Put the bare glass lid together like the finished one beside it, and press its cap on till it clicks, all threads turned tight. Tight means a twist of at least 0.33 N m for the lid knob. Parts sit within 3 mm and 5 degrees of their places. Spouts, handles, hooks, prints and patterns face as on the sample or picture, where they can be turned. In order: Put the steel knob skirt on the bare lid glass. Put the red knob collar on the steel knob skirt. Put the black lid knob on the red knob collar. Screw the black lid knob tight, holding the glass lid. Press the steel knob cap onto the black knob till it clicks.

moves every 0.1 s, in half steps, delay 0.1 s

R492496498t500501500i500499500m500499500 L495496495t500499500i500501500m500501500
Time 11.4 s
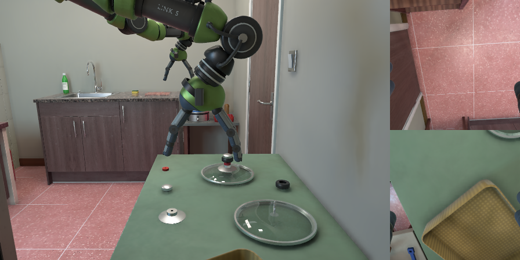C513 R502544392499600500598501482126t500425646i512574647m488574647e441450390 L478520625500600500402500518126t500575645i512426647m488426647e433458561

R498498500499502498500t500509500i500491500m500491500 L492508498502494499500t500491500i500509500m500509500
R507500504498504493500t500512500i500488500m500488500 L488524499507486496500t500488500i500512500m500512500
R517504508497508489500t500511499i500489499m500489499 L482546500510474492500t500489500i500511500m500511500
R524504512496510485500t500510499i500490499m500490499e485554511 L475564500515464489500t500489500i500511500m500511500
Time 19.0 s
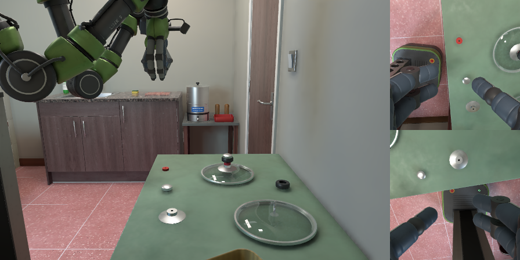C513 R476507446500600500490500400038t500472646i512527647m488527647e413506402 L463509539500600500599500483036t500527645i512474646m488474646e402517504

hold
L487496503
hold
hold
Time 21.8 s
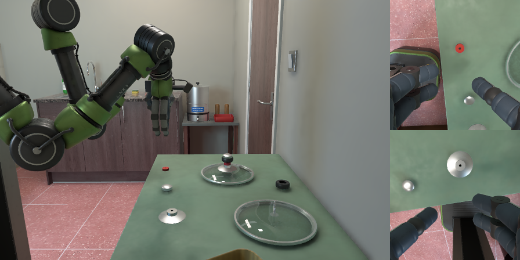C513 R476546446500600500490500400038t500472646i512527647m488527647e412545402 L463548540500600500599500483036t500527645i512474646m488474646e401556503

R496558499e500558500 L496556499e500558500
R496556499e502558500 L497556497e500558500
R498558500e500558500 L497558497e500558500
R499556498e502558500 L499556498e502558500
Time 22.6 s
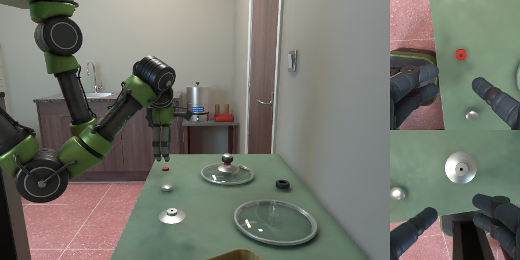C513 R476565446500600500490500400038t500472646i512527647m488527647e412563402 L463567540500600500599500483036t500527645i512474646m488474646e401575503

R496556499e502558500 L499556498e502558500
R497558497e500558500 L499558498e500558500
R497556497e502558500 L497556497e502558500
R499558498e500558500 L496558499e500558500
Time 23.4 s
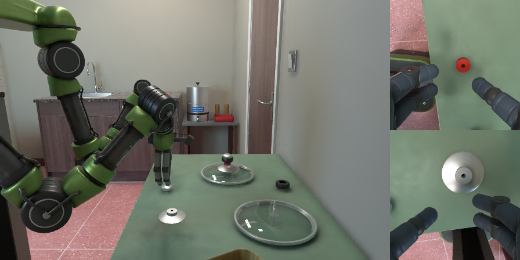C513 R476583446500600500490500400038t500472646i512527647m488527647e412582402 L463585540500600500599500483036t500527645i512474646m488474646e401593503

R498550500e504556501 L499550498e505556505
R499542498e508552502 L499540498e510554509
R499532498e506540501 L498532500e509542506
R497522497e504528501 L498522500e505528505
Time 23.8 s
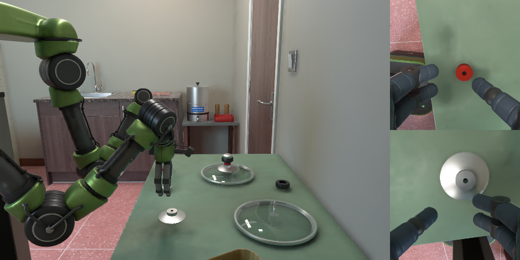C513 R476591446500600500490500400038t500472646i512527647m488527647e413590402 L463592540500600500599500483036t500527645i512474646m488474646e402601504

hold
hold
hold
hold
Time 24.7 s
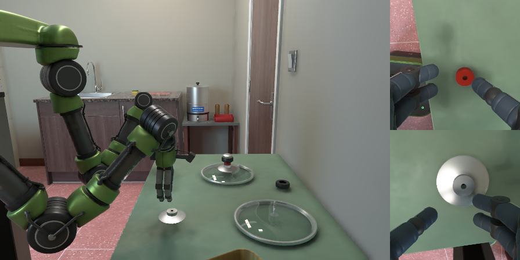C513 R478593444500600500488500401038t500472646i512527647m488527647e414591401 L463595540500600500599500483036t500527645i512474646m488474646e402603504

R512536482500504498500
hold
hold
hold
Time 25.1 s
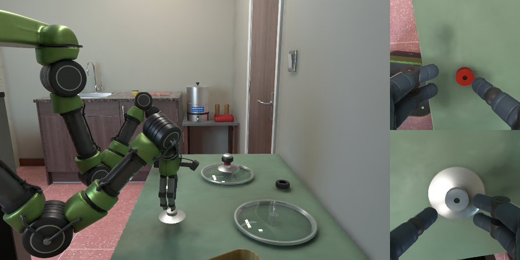C513 R480598442500600500486500401038t500472646i512527647m488527647e412593400 L463595540500600500599500483036t500527645i512474646m488474646e402603504

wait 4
R498498501
hold
hold
hold
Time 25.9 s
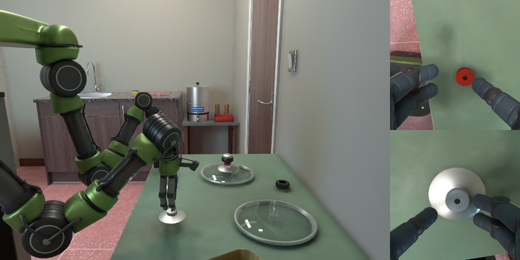C513 R480598442500600500486500401038t500472646i512527647m488527647e412593400 L463595540500600500599500483036t500527645i512474646m488474646e402603504

hold
R501510496
R502522492500500502500
R502530492
R501530494
R499526498
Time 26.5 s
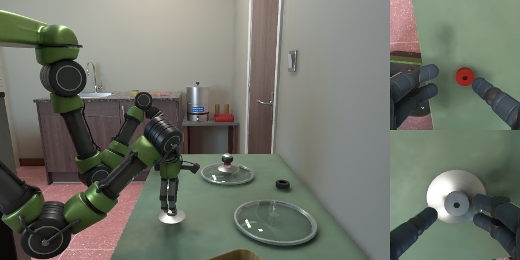C513 R481601442500600500486500401038t500472646i512527647m488527647e411593399 L463595540500600500599500483036t500527645i512474646m488474646e402603504

R498522500
R498514500
hold
hold
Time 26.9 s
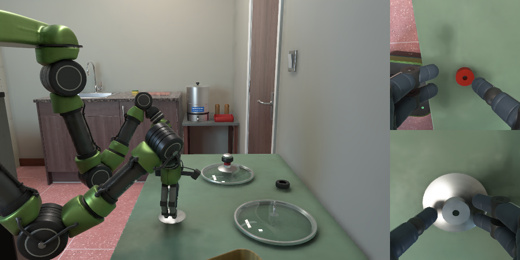C513 R481604442499600500486500401038t500472646i512527647m488527647e410594399 L463595540500600500599500483036t500527645i512474646m488474646e402603504

hold
hold
Rt500505500i500495500m500495500
L497498497500502500500
Rt500505500i500495500m500495500
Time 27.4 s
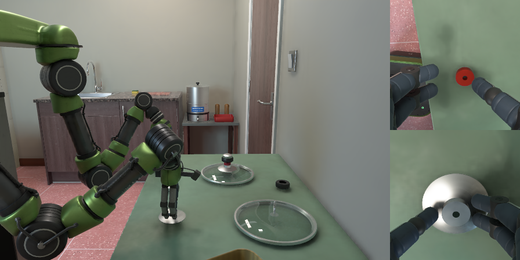C513 R481605442499600500486500401031t500476646i512524647m488524647e409594399 L463595540500600500599500483036t500527645i512474646m488474646e402603504

Rt500505500i500495500m500495500
Rt500505500i500495500m500495500 L498498500
R498498500t500500499i500494500m500494500
R498496500i500494500m500494500
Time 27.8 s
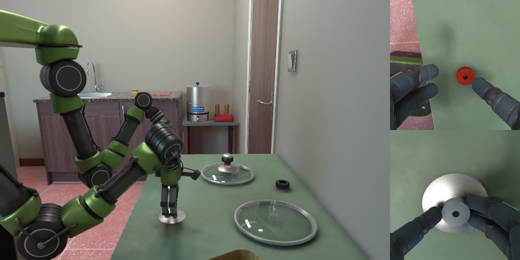C513 R481604442499600500486500401025t500478646i512520647m488520647e410594399 L463595540500600500598500483036t500527645i512474646m488474646e402603505

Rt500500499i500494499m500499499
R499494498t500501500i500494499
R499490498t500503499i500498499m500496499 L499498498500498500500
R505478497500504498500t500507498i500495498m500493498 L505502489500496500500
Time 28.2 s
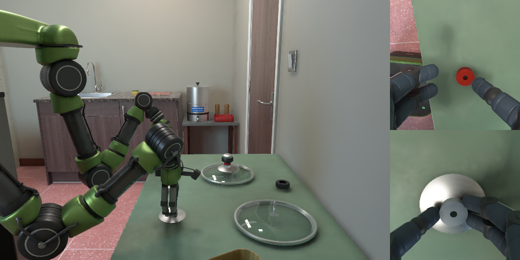C513 R481604441499600500486500401025t500475646i512516647m488518647e410594399 L463595540500600500598500483036t500527645i512474646m488474646e402603505

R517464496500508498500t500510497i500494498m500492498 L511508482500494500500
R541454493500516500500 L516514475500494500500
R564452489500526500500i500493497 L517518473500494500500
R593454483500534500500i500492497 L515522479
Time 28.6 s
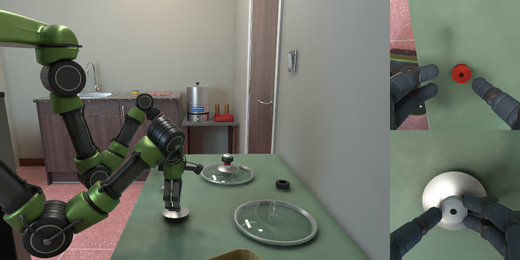C513 R486598441500600500479500402012t500483643i512512645m488512645e415591400 L465597537500600500599500486036t500527645i512474646m488474646e401603503

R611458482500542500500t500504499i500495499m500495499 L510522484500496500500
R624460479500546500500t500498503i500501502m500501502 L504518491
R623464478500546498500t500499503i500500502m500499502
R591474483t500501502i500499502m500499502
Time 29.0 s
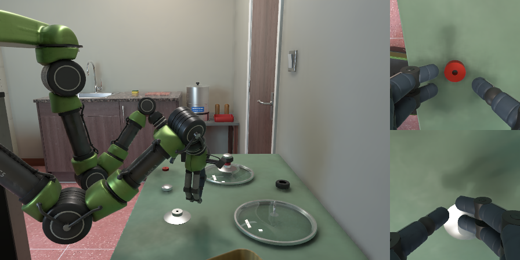C513 R504592438499600500457499410010t500484645i512510646m488511646e427582401 L467600535500600500599500488036t500527645i512474646m488474646e399604500

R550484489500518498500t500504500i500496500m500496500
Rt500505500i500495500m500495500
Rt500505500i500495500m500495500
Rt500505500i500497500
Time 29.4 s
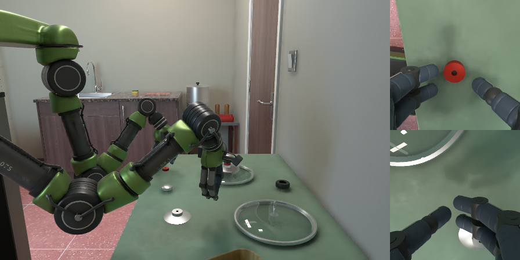C513 R510590437499600500450500413000t500489645i512506647m488506647e431579401 L467600535500600500599500488036t500527645i512474646m488474646e399604500

R496498499t500499500i500505500m500505500
R482492500t500489500i500515500m500514500
R462484503t500481500i500522500m500522500
R432492508500498500500m500517500
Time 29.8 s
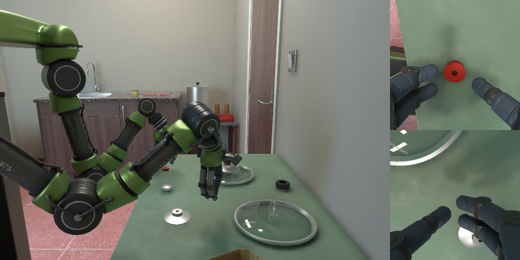C513 R509589437499600500450500413019t500481646i512517647m488517647e430580401 L467600535500600500599500488036t500527645i512474646m488474646e399604500

R406508512500496500500
R391526515
R390538515500496498500
R405542512500496500500
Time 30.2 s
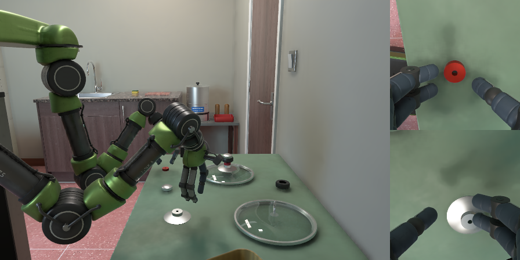C513 R494592439500600500452500412038t500472645i512527647m488527647e420587401 L467600535500600500599500488036t500527645i512474646m488474646e399604500

R426542509500496500500
R452532505
hold
hold
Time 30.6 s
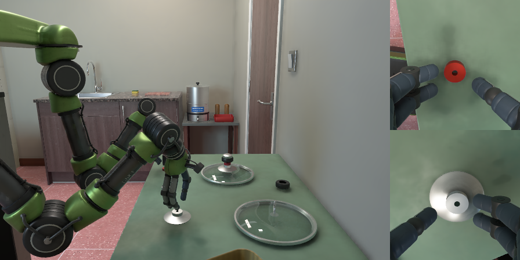C513 R485598441500600500453500411038t500472645i512527647m488527647e411593400 L467600535500600500599500488036t500527645i512474646m488474646e399604500

hold
hold
R498518500
R500534498
R500542498
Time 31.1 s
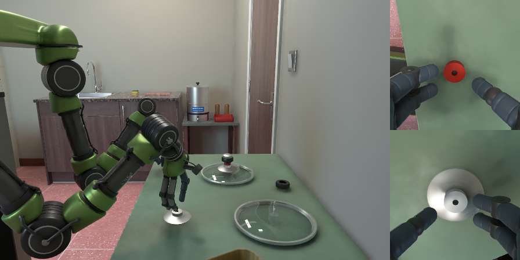C513 R484599441500600500453500411038t500472645i512527647m488527647e410594400 L467600535500600500599500488036t500527645i512474646m488474646e399604500

R500536498
R498522500
R498512500
hold
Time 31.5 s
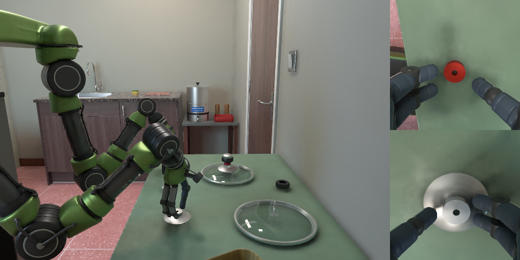C513 R485604441500600500453500411038t500472645i512527647m488527647e408595399 L467600535500600500599500488036t500527645i512474646m488474646e399604500

hold
hold
R499498498500498500500t500504500i500496500m500495500
Rt500505500i500495500
Rt500505500i500495500m500495500
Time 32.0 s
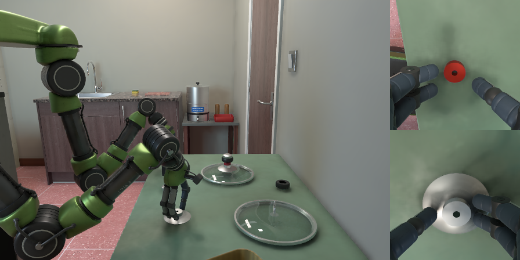C513 R485605441500600500454500411035t500474645i512525647m488525647e408595399 L467600535500600500599500488036t500527645i512474646m488474646e399604500

Rt500505500i500495500m500495500
Rt500500499i500495500m500495500
R498496500t500499500i500495500m500494500
Ri500495500m500494500
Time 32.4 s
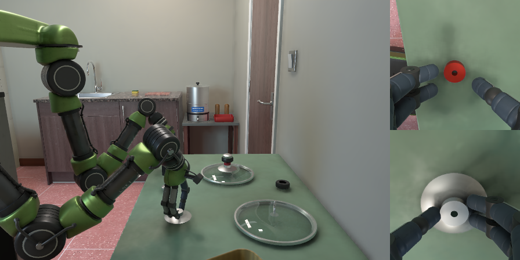C513 R485605441500600500454500411028t500476645i512520647m488521647e408595399 L467600535500600500599500488036t500527645i512474646m488474646e399604500

R498494500i500495500m500494500
Ri500495500m500494500
R499490498500502498500i500499500m500493500
R507478498500504498500t500503499i500498499m500498499
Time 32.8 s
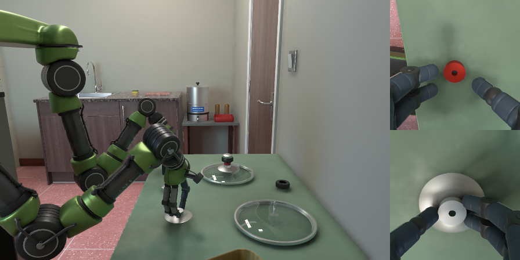C513 R485604441500600500454500411025t500474646i512516647m488516648e409594399 L467600535500600500599500488036t500527645i512474646m488474646e399604500

R520462494500506498500t500507498i500496498m500496498
R547452491500512500500t500509497i500494498m500495497
R575446487500520500500
R603448484500526500500
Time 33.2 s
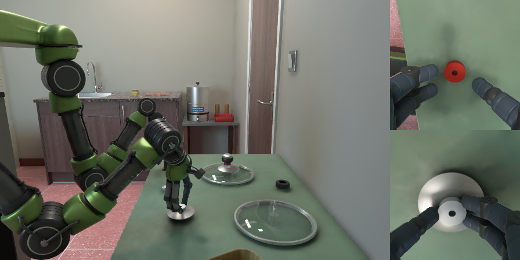C513 R489599440500600500451500413023t500475645i512515647m488515647e415591400 L467600535500600500599500488036t500527645i512474646m488474646e399604500

R622450480500530500500m500493498
R635456479500532500500
R640458476500532498500t500508498i500493497m500492497
R641460478500532498500t500509498i500492497
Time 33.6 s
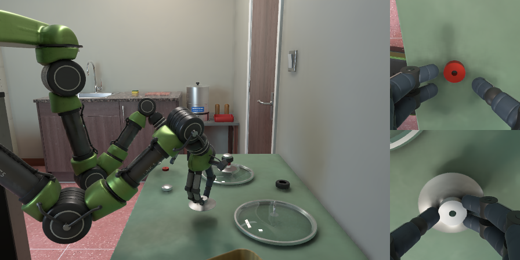C513 R508592437499600500438499422023t500476645i512516647m488515647e429580402 L467600535500600500599500488036t500527645i512474646m488474646e399604500

R641460477500532498500t500510497
R643462477500530498500m500492497
R641464477500530498500
R635470479501528496500
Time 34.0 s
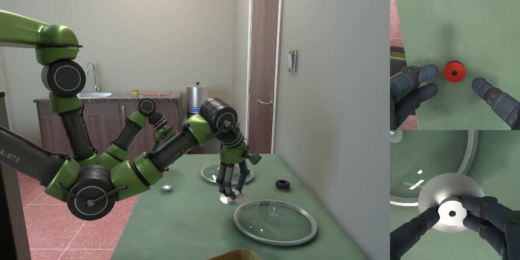C513 R530586434499600500425499434022t500476645i512515646m488515647e443564403 L467600535500600500599500488036t500527645i512474646m488474646e399604500

R624478481501526496500
R598496485501520496500
R571510486499514498500
R541514491
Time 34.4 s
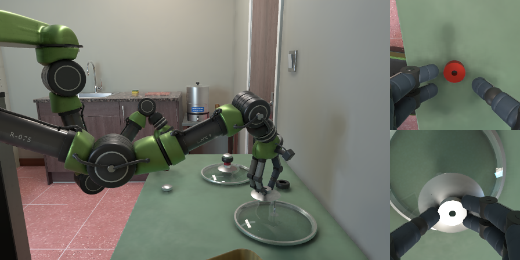C513 R549584431499600500417500444022t500476645i512515646m488515647e453546403 L467600535500600500599500488036t500527645i512474646m488474646e399604500

hold
hold
hold
R496500499500500498500
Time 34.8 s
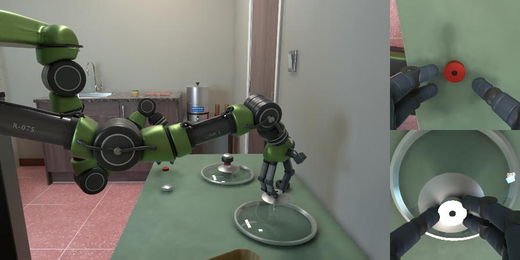C513 R553585431500600500416500446022t500476645i512515646m488515647e455543403 L467600535500600500599500488036t500527645i512474646m488474646e399604500

hold
hold
hold
R492500498
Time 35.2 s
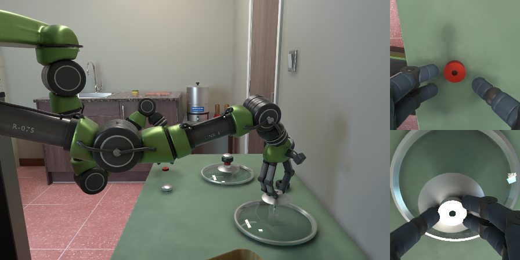C513 R553586431500600500416500446022t500476645i512515646m488515647e455543403 L467600535500600500599500488036t500527645i512474646m488474646e399604500

R490502500
R488506499
R492506500
R494508499
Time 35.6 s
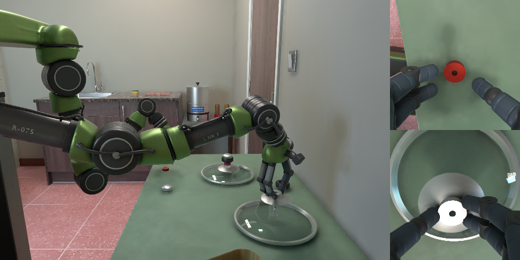C513 R552586431500600500416500446022t500476645i512515646m488515647e454546403 L467600535500600500599500488036t500527645i512474646m488474646e399604500

R496508499
R497510497
R499510498
hold
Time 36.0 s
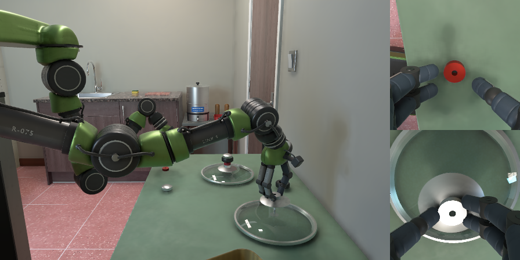C513 R552588431500600500416500446022t500476645i512515646m488515647e453546403 L467600535500600500599500488036t500527645i512474646m488474646e399604500

hold
R496498499
R496498499
hold
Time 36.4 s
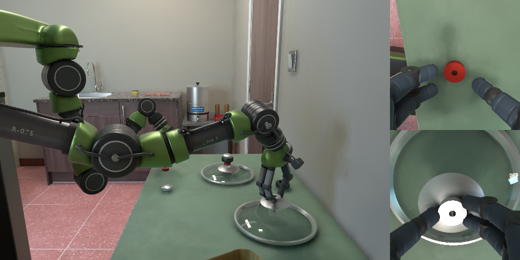C513 R552589431500600500416500446022t500476645i512515646m488515647e453546403 L467600535500600500599500488036t500527645i512474646m488474646e399604500

hold
R496510499 L499516498
R496522499 L499530498
R496534499 L499538498
R499538498 L499534498
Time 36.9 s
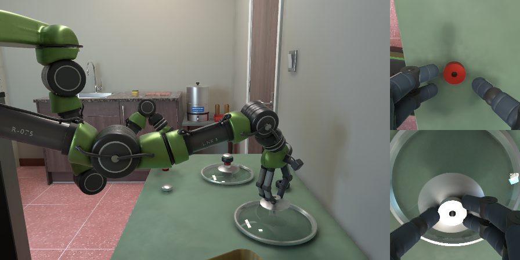C513 R552591431500600500416500446022t500476645i512515646m488515647e453547403 L467603535500600500599500488036t500527645i512474646m488474646e397604498

R497536497 L498522500
R497528497
R496518499
hold
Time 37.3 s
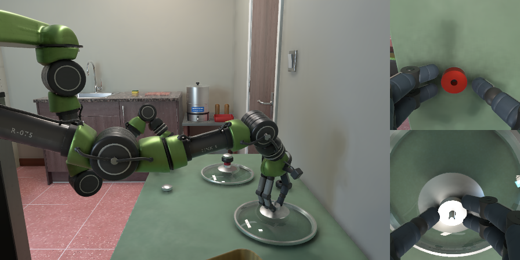C513 R552596431500600500416500446022t500476645i512515646m488515647e453548402 L467606535500600500599500488036t500527645i512474646m488474646e395604497

hold
hold
hold
hold
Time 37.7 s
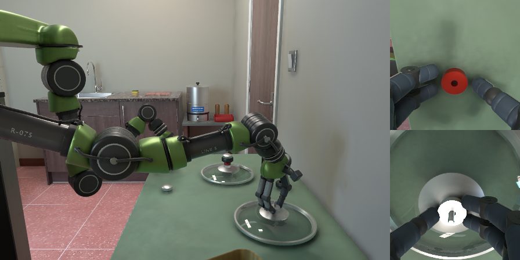C513 R552597431500600500416500446022t500475645i512515646m488515647e453548403 L467606535500600500599500488036t500527645i512474646m488474646e395604497

L500500500
L502500500
hold
hold
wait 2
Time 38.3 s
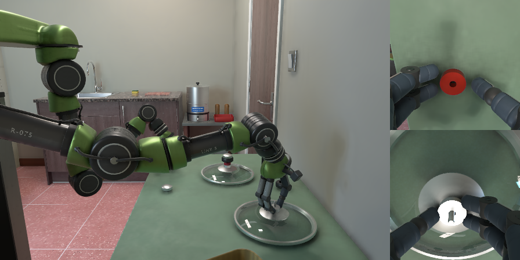C513 R552597431500600500416500446022t500475645i512515646m488515646e453548403 L467607535500600500599500487035t500527645i512474646m488474646e395604497

Rt500505499i500496499m500496499 Lt500496500i500504500m500504500
Rt500499500i500499500m500499500 L499498498500502500500
Rt500499500i500502500m500502500 Lt500495500
Rt500498500i500503500m500503500 Lt500495500i500504500m500504500
Rt500497500i500505500m500505500 L498500500t500495500
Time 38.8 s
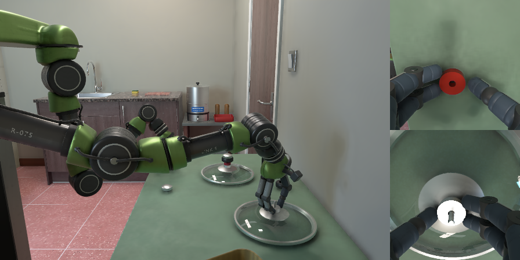C513 R552597431500600500416500446026t500473645i512516646m488516646e453548403 L467607535500600500599500487026t500522645i512478646m488478646e395604497

Rt500492500i500513500m500513500 Lt500495500i500504500m500504500
Rt500485500i500524500m500525500 Lt500501500i500504500m500499500
R499496498t500479500i500528500m500528500 L499496498502498500500t500501500
R497482497t500475500i500527500m500527500 L502484492502500500500t500497499i500501500m500502500
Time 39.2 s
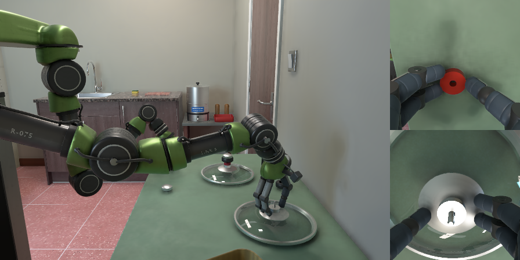C513 R552597431500600500416500446063t500458646i512538647m488538647e453548403 L467606535500600500599500487023t500520645i512481646m488479646e395604497

R495468497t500473500i500525500m500525500 L510468484500504500500t500492498i500502499m500505499
R488454491t500478501i500523500m500523500 L527456463500512500500
R477446486t500487500i500516500m500516500 L545452443500518500500t500495499i500503499
R463446475500498500500t500492499i500512499m500512499 L565456419500526500500i500504499
